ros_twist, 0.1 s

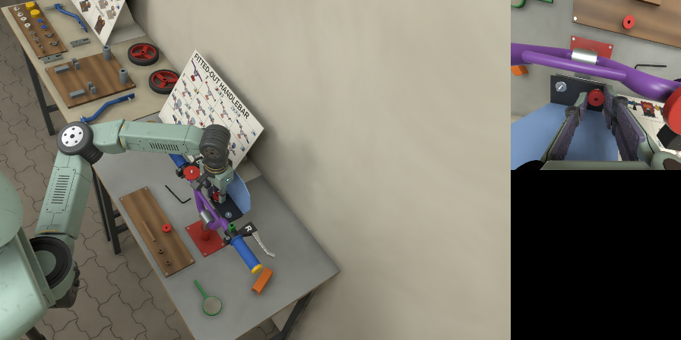R 721 61 164, 11 0 -99, -21 98 -2, 26. Base. Camera 256 -554 1263, 44 45 -78, 82 -56 14

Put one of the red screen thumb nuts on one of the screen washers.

twist: {linear: {x: -0.001, y: -0.003, z: -0.003}, angular: {x: 0.25, y: 0.01, z: -2.07}}
gripper: {position: 0.023}
cmd_vel: {linear: {x: 0.000, y: 0.000}, angular: {z: 0.00}}
